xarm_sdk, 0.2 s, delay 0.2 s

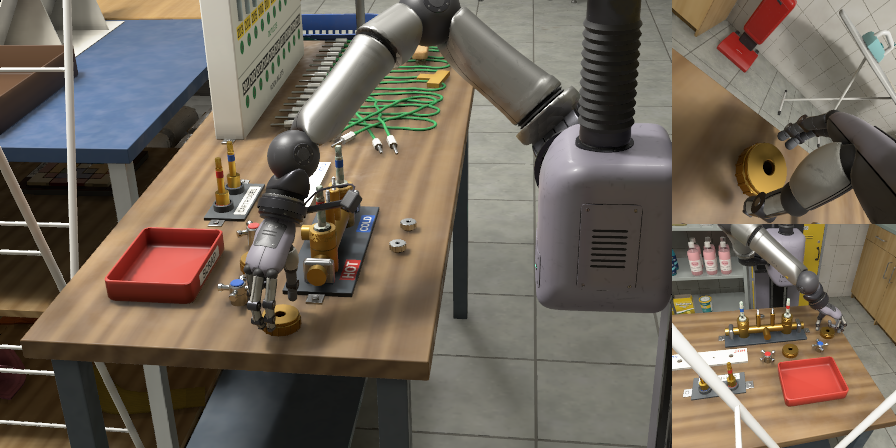R 460 73 829, -1 0 -100, 27 96 0, 63, tips 12 1 105, 20 77 105, 6 77 106, -8 34 54. Base. Camera 168 1147 1495, 17 -88 -44, -99 -16 -6
arm.set_servo_cartesian([460.2, 72.9, 829.1, 180.0, -0.3, 164.3])
arm.set_gripper_position(665)
arm.move_thumb(12.2, 1.3, 104.7)
arm.move_index(20.0, 77.0, 105.5)
arm.move_middle(5.7, 77.0, 105.6)
arm.move_ring(-8.2, 33.9, 54.5)
base.move(0.0, 0.0, 0.0)

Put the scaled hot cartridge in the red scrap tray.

arm.set_servo_cartesian([452.6, 39.0, 915.5, 179.9, -3.1, 149.1])
arm.set_gripper_position(669)
arm.move_thumb(12.2, 0.5, 104.7)
arm.move_index(19.9, 77.2, 105.5)
arm.move_middle(5.6, 77.2, 105.6)
arm.move_ring(-8.2, 33.9, 54.9)
base.move(-0.1, -0.1, 0.0)
